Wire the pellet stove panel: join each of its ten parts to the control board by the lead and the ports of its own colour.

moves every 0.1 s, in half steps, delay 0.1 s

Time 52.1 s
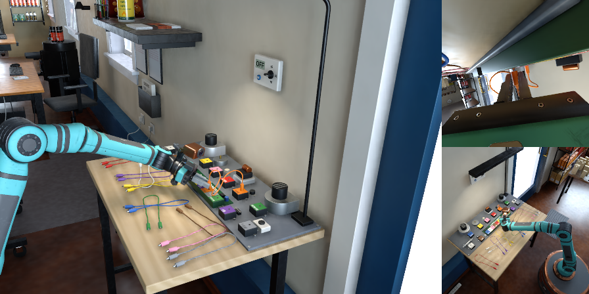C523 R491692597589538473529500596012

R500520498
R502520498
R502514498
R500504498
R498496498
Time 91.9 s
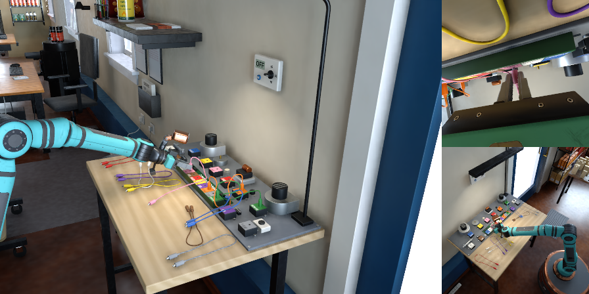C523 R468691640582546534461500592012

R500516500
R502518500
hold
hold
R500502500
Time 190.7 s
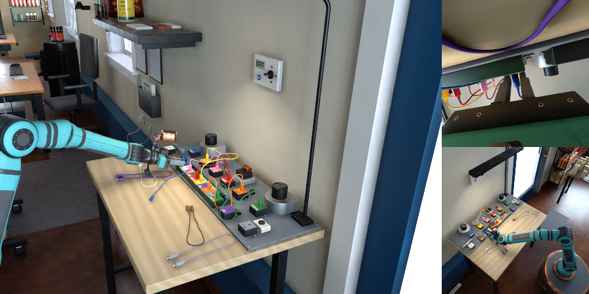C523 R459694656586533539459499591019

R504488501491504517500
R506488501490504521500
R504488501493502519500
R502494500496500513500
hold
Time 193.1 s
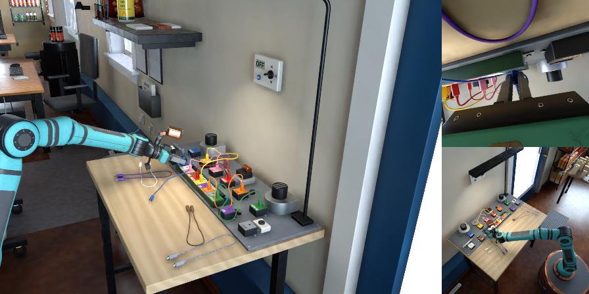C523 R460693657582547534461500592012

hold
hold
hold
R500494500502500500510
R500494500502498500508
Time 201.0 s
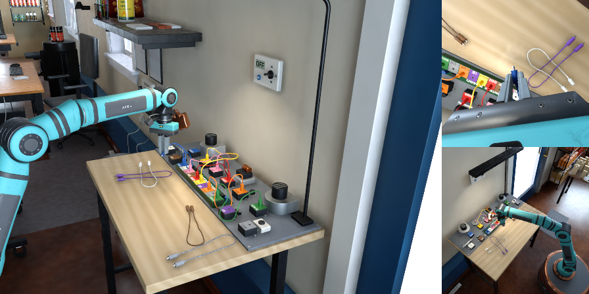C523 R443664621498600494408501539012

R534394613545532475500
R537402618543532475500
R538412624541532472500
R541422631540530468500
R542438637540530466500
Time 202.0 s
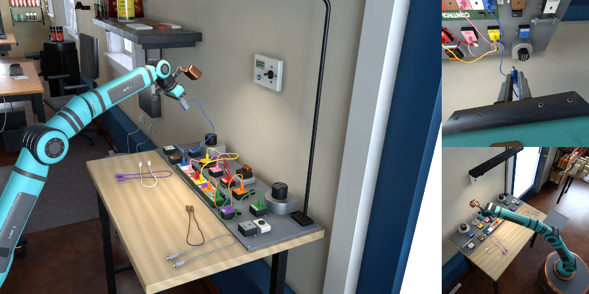C523 R462634675548579539437500577012

R530604596529516458500
R521626570527508460500
R512642547522502467500
R507648532516498478500
R501636520508498489500
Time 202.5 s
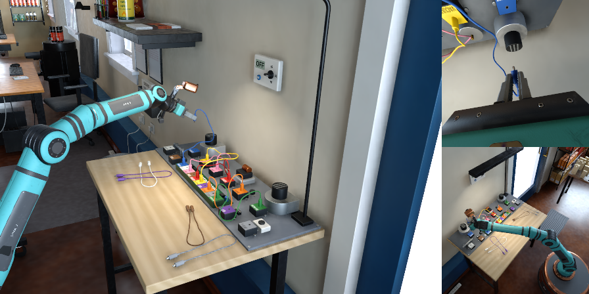C523 R469653695571555544447500585012

R501610508
R498572502
R498544498
hold
hold
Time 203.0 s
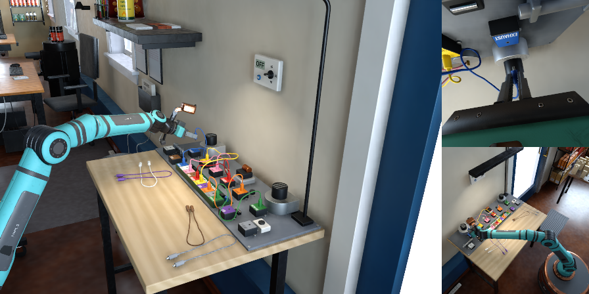C523 R469678699574547548446500584012

R501500496
hold
hold
R500496498
hold
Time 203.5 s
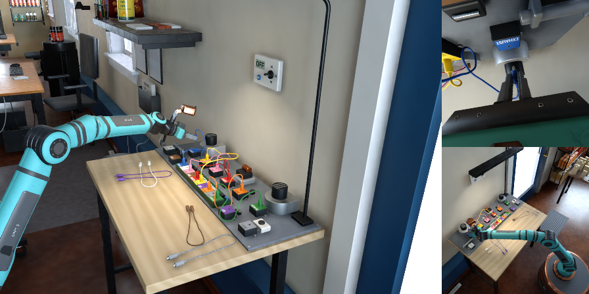C523 R469680698574547547446500584012

hold
R500512498500498498500
R500528498
R501540496
R498542498
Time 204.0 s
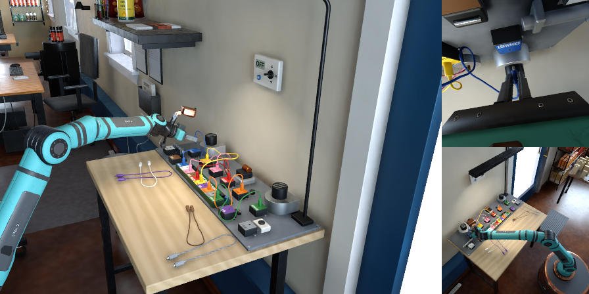C523 R470683698574547548446500584012

R499536496
R498526498
R500518498
R500512498
R500510498
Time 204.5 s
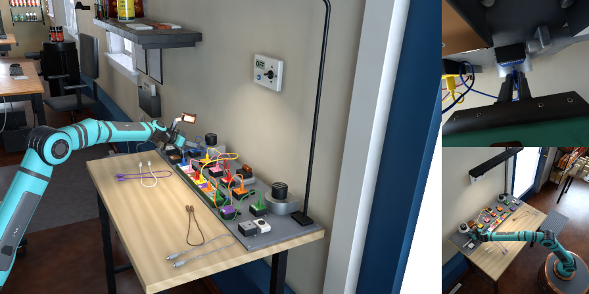C523 R470690698574547548446500584012

R498508498
hold
hold
R498500498500500502500
hold
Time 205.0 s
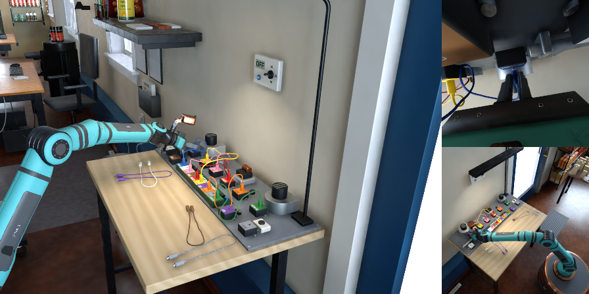C523 R470691698575546548446500584012

hold
R500506498
R502512498
R502516500
R502518500
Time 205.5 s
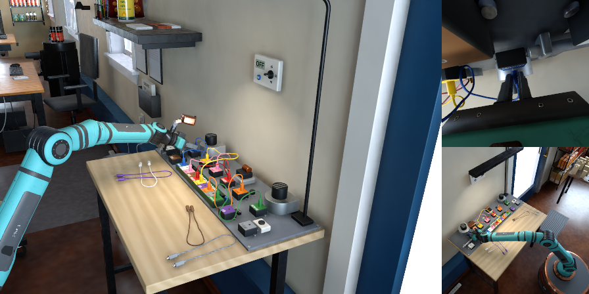C523 R470692698574546548445500584012

R502518500
R502512500
R500502500
R500496498
R500494498
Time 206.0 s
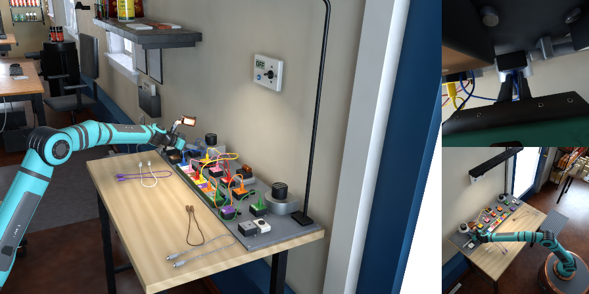C523 R470693698575546548446500584012

hold
hold
R500494498500500500510
R500494498500500500508
hold
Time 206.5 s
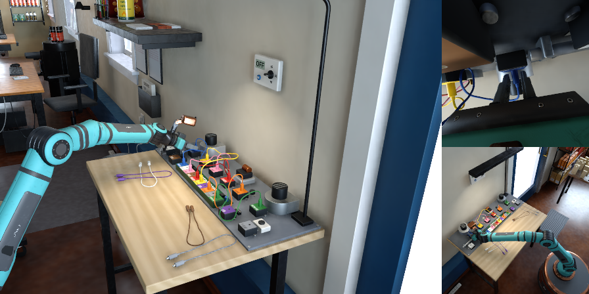C523 R470693698574547548446500584021

hold
R497492495
R486480489
R469466477500500502500
R446456458494502509500
R428458443489504518500
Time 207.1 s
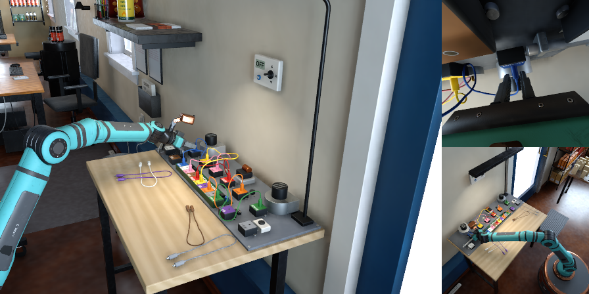C523 R468690697574547548446500584020

R420468434481508531500
R416480433475510542500
R416494433471512550500
R414500435471512552500
R416504433471512554500
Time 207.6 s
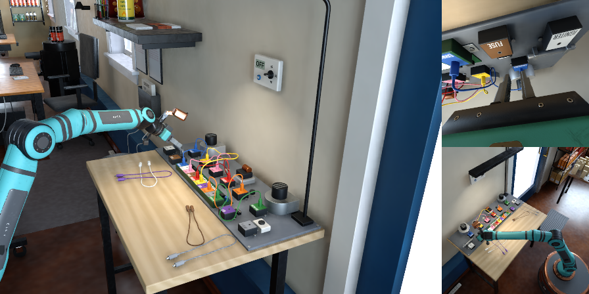C523 R451684684563568536451500587020

R416504433471512554500
R416508433472512556500
R416510433473512554500
R416512433474512557500
R418512433474512557500
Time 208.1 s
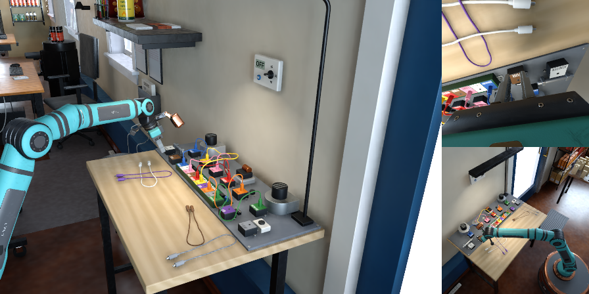C523 R431686669529595514459499591020

R418514433476512557500
R420514432476512557500
R420516432478512557500
R420518432480512558500
R420520434480512558500
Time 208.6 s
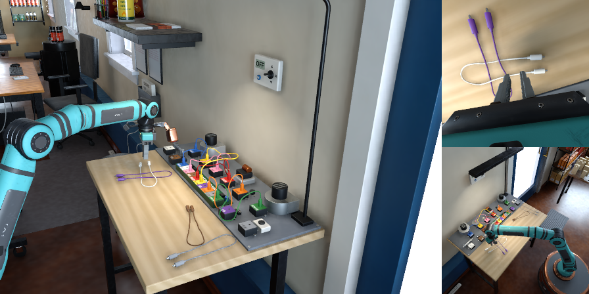C523 R413690655489599497468499595020

R420522434481512556500
R425524439484510546500
R432524444490508535500
R450522457495504519500
R468518472
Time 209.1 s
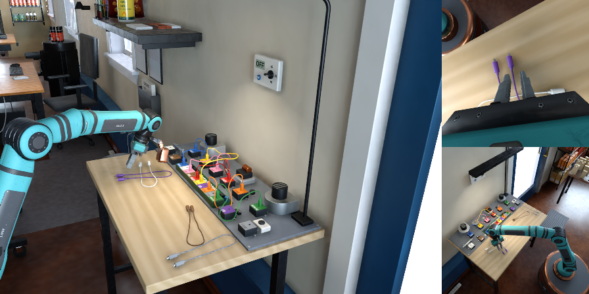C523 R397695643455589489475499597020

R486512487
hold
hold
hold
R489506494
R477514490498500500500
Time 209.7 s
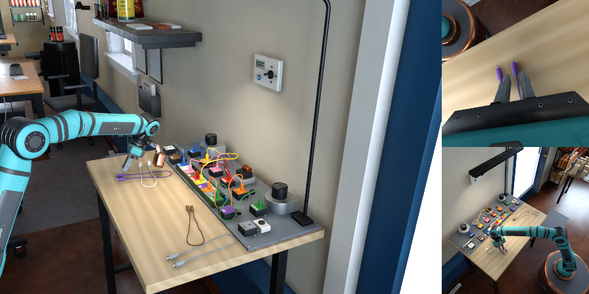C523 R394697641453588489475499597020

R471524489498502502500
R475528492
R483526493
R490518496
R496510497
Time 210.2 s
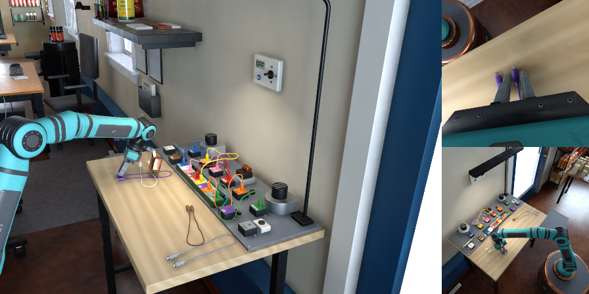C523 R390703639453587488476500597020

hold
R500500498
R500498498500500500480
hold
hold
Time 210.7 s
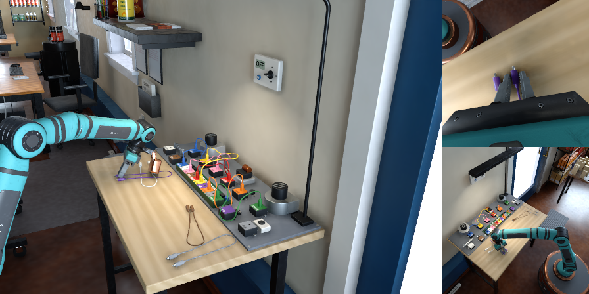C523 R389704639453587488476500597020

R498496498
hold
hold
hold
R500476498
R502450498502500498500
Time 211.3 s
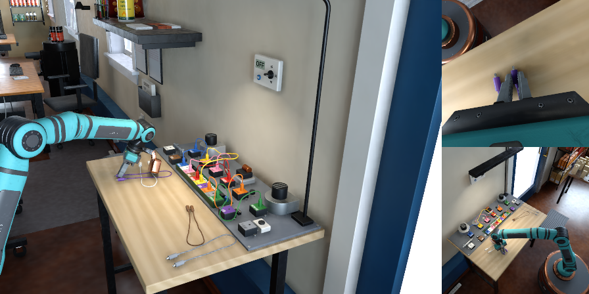C523 R389704639453587488476501597012

R507414497503498492500
R511388498505494485500
R518366499509488471500
R522352500513482460500
R527348498516480452500
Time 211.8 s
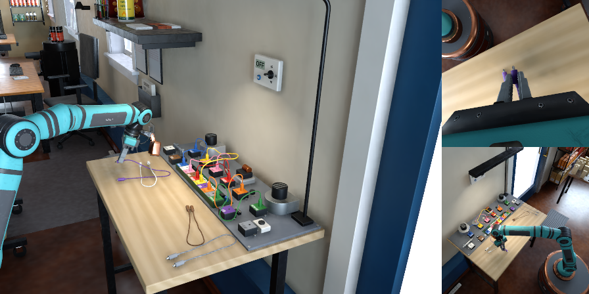C523 R391687639460591489473500596012

R529348499518480450500
R533350499521480449500
R535350500523478449500
R535352500523478449500
R535352500524478451500
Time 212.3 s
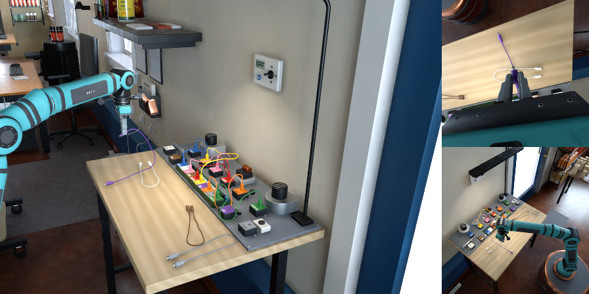C523 R398651640501600500457500590012

R535352500528480452500
R535350498530478452500
R536350494532478453500
R537352488532478453500
R538354478534480455500
